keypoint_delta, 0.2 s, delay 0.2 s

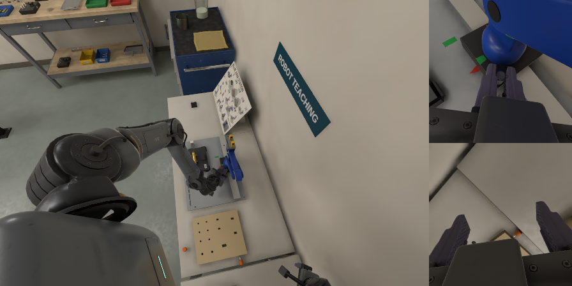R 308 810 -148, 8 100 -3, -36 0 -93, 94. L 55 964 344, 43 65 63, 83 0 -56, 14. Base. Head 61 61. Camera 1781, 0 88 48, 100 0 0

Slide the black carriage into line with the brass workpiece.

R501500500 L490501559488498509510498494 B500500500 E500500
